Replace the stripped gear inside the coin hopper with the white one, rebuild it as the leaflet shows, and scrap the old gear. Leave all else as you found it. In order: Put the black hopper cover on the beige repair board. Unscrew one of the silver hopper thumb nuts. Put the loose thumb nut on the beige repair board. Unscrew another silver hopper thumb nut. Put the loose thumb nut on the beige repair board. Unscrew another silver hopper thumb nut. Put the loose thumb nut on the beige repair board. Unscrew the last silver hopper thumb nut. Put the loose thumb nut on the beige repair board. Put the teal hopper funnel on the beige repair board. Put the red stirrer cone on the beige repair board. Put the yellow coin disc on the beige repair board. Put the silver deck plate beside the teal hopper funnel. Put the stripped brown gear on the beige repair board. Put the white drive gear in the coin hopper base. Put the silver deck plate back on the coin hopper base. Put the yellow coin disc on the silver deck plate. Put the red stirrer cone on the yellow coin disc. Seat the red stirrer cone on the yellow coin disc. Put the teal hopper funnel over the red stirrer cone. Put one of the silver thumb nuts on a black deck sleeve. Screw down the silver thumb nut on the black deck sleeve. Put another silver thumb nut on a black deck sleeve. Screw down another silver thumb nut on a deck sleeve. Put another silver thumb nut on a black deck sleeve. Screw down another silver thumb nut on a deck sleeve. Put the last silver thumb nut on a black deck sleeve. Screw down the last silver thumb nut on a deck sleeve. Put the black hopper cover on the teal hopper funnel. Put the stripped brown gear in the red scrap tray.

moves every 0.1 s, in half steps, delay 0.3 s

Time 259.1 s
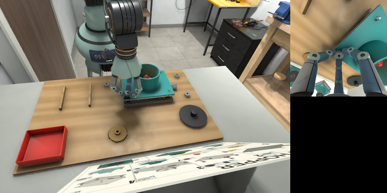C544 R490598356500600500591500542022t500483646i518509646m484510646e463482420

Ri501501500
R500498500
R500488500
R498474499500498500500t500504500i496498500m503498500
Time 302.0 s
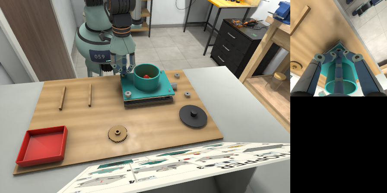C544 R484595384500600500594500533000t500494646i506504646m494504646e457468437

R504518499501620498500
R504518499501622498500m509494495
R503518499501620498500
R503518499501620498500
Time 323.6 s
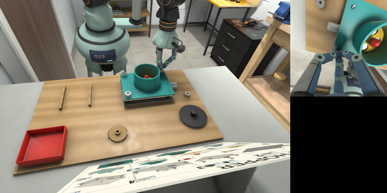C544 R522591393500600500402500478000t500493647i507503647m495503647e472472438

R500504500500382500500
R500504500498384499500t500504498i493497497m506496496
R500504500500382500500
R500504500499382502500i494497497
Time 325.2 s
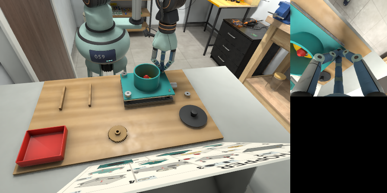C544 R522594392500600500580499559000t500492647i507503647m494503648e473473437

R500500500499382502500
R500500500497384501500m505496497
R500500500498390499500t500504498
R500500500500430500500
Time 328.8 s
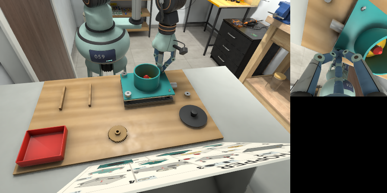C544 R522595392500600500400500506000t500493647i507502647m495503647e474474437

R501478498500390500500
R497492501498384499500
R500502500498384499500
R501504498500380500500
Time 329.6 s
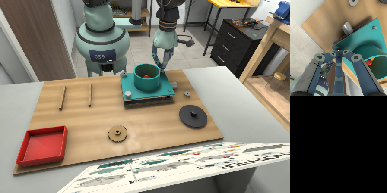C544 R522592392500600500436500423000t500493647i507503647m495503647e473473438

R500504500500384500500t500504498
R500504500500382500500
R500504500498380499500
R499504502497382501500
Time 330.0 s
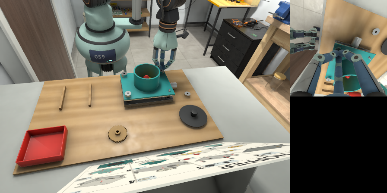C544 R522593392500600500520500402000t500492647i507503648m494504648e473473437

R499504502499382502500m506496496
R500502500499382502500
R501500498500382500500
R500500500500382500500
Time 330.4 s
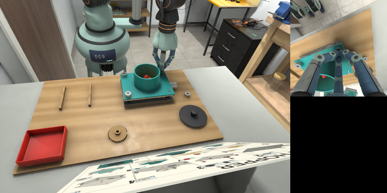C544 R522594392500600500584500445000t500492647i507503648m494503648e473473437

R500500500499382502500i494497497
R500500500497382501500
R500502500498382499500m505496497
R500500500500382500500
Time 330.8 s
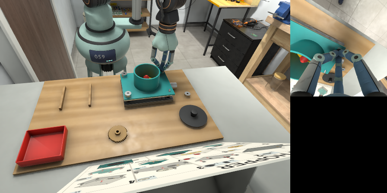C544 R522594392500600501591500541000t500492647i507503648m494503647e473473437

R500500500499382502500i495497497
R500500500499382502500
R499500502500384500500
R500502500500398500500
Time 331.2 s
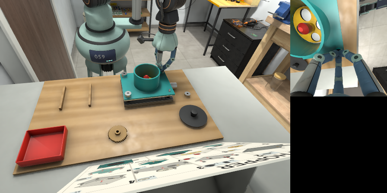C544 R522594392500600500525500597000t500492647i507503648m494503647e473473437

R500512500498480499500
R500522500500568500500
R500518500501610498500
R500518500503620499500t500507496i490496495m509494495
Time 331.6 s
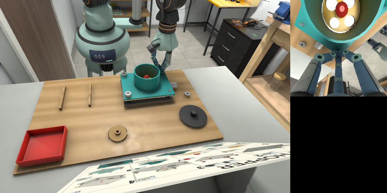C544 R522594392500600500453500588000t500492647i507503647m494503647e474474437

R500518500502622501500t500508496i490495494m510494494
R500518500502620501500
R500518500502620501500
R500518500502622501500i489496495
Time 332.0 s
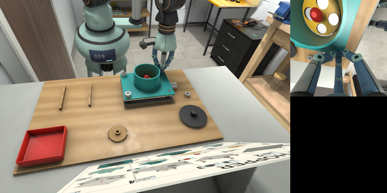C544 R522595392501600500519500598000t500492647i507502647m495503647e474474436

R500518500502620501500
R500518500503620499500
R500518500503622499500
R500518500502622501500
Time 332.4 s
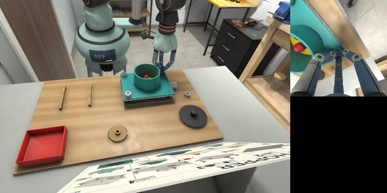C544 R522595392500600500593500537000t500492647i507502647m495503647e474474436

R502518501502622501500
R500518500500620500500
R500518500501618498500
R500518500503620499500
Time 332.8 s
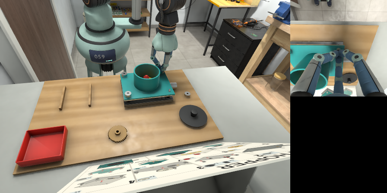C544 R522595392500600500587500450000t500492647i507502647m495503647e474474436

R500518500503622499500
R500518500502622501500
R500518500502620501500m510494495
R500518500502618501500
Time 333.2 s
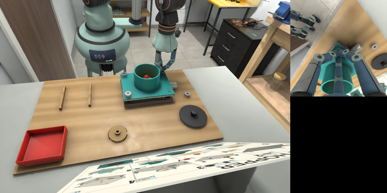C544 R522595392501600500516500401000t500492647i507502647m495503647e474474436

R500518500500620500500
R502518501500620500500t500508496
R502518501503620499500
R500518500503620499500
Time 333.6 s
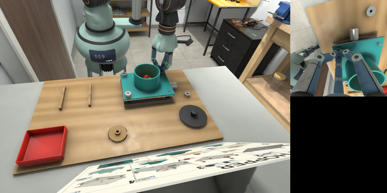C544 R522595392500600500433500426000t500492647i507502647m495503647e474474436

R500518500502620501500
R502518501502614501500
R502518501500570500500
R502518501500526500500
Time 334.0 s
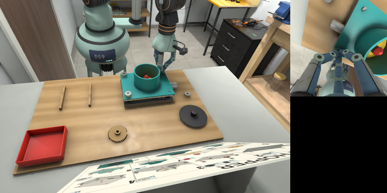C544 R522595392500600500400500506000t500492647i507502647m495503647e474474436

hold
hold
R500496500500452500500
R500478500500402500500
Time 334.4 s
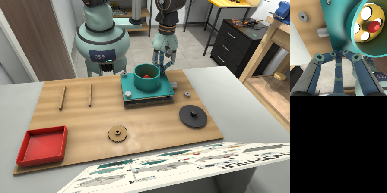C544 R522595392500600500411500546000t500492647i507502647m495503647e474474436

R500478500500382500500i489495494
R499492502500382500500
R500502500498380499500
R501504498498380499500
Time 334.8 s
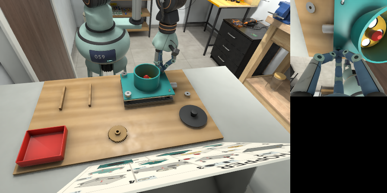C544 R522593392500600500401500512000t500492647i507503647m495503647e473473437

R500504500499380502500
R500504500499380502500
R500504500500382500500t500506498i492497497m507496496
R500504500500382500500t500505498i493498497m506496496
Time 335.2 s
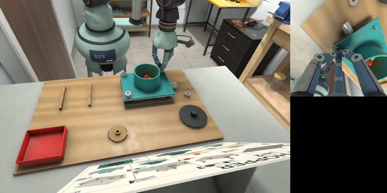C544 R522592392500600500428500431000t500492647i507502647m495503647e473473438

R500504500500380500500i494497497
R500504500499380502500m506496496
R500504500497384501500t500504498
R500504500500382500500
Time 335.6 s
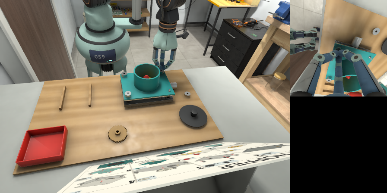C544 R522593392500600500509500400000t500492647i507503648m495503648e473473437

R500504500500382500500
R500502500500380500500m506496497
R500500500497382501500
R500500500497382501500
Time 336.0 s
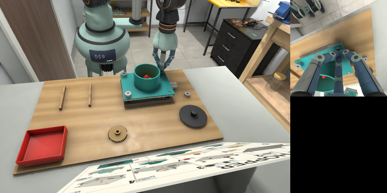C544 R522594392500600500583500445000t500492647i507503648m494503647e473473437

R500500500500382500500
R500500500500382500500
R500500500499380502500m505496496
R502502501497400501500
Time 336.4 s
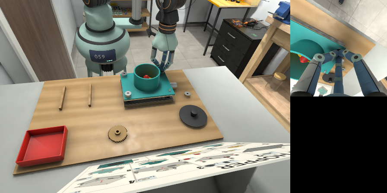C544 R522594392500600500591500540000t500492647i507503648m494503648e473473437

R500514500500480500500
R500522500500570500500
R500518500500610500500i495498497
R500518500503618499500t500507496i491495495m509494495
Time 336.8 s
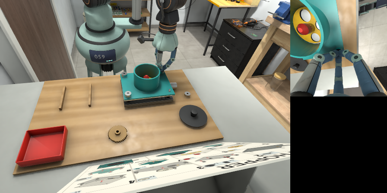C544 R522594392500600500539500592000t500492647i507502648m494503647e474474436

R500518500503620499500t500508496i490495494m510494494
R499518502502620501500
R499518502502622501500m511493495
R499518502503622499500i489495495
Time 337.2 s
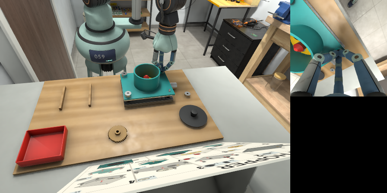C544 R522595392501600500593499537000t500492647i507502647m494503647e474474436

R499518502503622499500
R501518503502620501500
R501520503502618501500
R501520503503618499500m511494494
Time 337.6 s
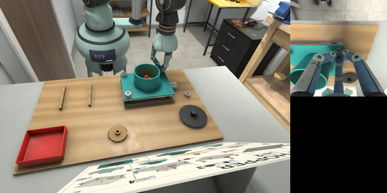C544 R522595392501600500587499450000t500492647i507502647m495503647e474474436

R501522503503620499500
R501524503503620499500
R501524503503622499500
R504526501503622499500
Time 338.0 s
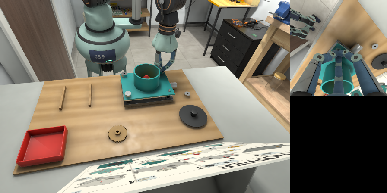C544 R522595392500600500517500401000t500492647i507502647m495503647e474474436

R504526501502622501500m510494494
R501526503502622501500
R501526503503620499500
R501526503503620499500
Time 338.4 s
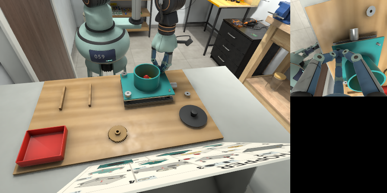C544 R522595392501600500433500425000t500492647i507502647m496503647e474474436

R502526501502620501500
R502526501502614501500
R499526502502574501500m508492495
R499524504504526501500t500508497
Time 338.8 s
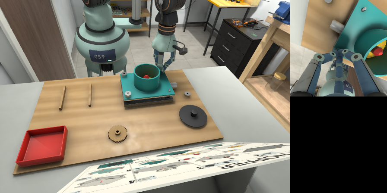C544 R522595392501600500400501494000t500492647i508500646m497505646e474474436

hold
hold
R497508503
R497492503t500507497i489497495
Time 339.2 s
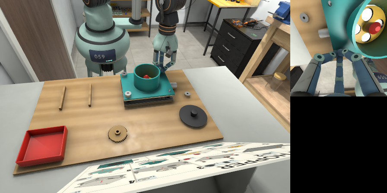C544 R522595392501600500411501546000t500493646i508499646m498505646e474474436

R500470500500496500500t500502498i495501497m501496497
R506450496500486500500t500491499i506507499m490503499
R520456484500452500500t500484500i513511500m482507500
R537474470499418502500t500484500i513510500m483508500
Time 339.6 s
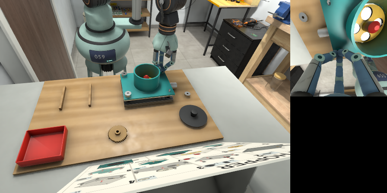C544 R522594392500600500411500545000t500492647i508501647m497505647e473473438

R544490464499404502500m489506501
R546496463500400500500
R544498464500402500500t500499500
R546500463498400499500
